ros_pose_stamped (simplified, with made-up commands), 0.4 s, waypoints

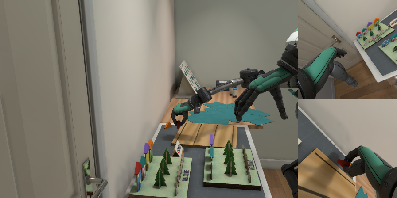R 645 -227 99, 15 -35 -92, 98 -4 17, 9, tips 15 34 124, 24 57 125, 7 58 125, -10 41 57, -22 41 51. L 348 431 360, -1 1 -100, -100 -1 1, 96, tips 15 12 123, 21 -106 124, 4 -106 125, -13 -107 122, -28 -104 102. Base. Camera 485 1252 621, 20 -95 -25, -98 -20 -4
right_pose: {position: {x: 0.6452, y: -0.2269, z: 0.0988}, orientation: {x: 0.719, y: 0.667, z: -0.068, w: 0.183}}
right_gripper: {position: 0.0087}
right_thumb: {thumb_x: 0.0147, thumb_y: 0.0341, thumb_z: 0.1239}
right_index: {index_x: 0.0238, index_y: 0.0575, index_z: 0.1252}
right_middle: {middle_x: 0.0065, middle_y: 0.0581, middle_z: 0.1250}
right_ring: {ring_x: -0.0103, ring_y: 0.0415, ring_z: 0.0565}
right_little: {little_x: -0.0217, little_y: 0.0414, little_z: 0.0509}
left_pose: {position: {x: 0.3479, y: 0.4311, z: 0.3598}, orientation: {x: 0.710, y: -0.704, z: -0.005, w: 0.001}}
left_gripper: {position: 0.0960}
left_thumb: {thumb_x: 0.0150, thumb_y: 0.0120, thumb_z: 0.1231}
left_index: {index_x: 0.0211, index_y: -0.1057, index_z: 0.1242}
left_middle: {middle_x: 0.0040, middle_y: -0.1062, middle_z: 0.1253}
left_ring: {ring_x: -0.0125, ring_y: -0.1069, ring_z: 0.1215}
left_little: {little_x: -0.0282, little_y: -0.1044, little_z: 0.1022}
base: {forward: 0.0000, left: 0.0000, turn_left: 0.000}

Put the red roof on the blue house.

right_pose: {position: {x: 0.6084, y: -0.1335, z: 0.1243}, orientation: {x: 0.712, y: 0.674, z: -0.070, w: 0.182}}
right_gripper: {position: 0.0000}
right_thumb: {thumb_x: 0.0159, thumb_y: 0.0463, thumb_z: 0.1197}
right_index: {index_x: 0.0221, index_y: 0.0517, index_z: 0.1227}
right_middle: {middle_x: 0.0056, middle_y: 0.0525, middle_z: 0.1227}
right_ring: {ring_x: -0.0101, ring_y: 0.0434, ring_z: 0.0556}
right_little: {little_x: -0.0213, little_y: 0.0415, little_z: 0.0506}
left_pose: {position: {x: 0.3477, y: 0.4313, z: 0.3601}, orientation: {x: 0.710, y: -0.704, z: -0.004, w: 0.001}}
base: {forward: 0.0000, left: 0.0001, turn_left: 0.000}
